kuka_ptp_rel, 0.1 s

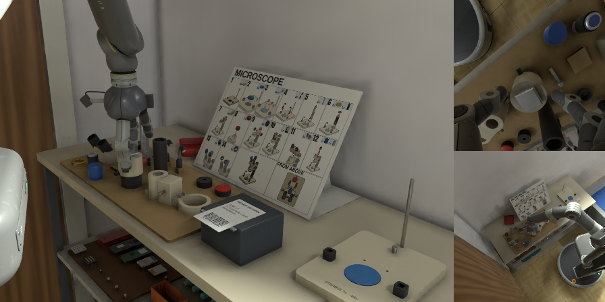R joints -49 43 14 93 -26 51 -16, 369 516 88, 1 2 -100, 33 94 3, 73, tips 0 -49 176, 30 124 157, 0 47 178, -30 124 157. Torso joints 730. Base. Camera 225 -547 473, 33 88 -34, 94 -35 1

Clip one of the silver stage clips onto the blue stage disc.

PTP_REL {A1 0.02, A2 0.08, A3 -0.01, A4 0.08, A5 0.01, A6 -0.20, A7 0.08}
GRIP(74.2)
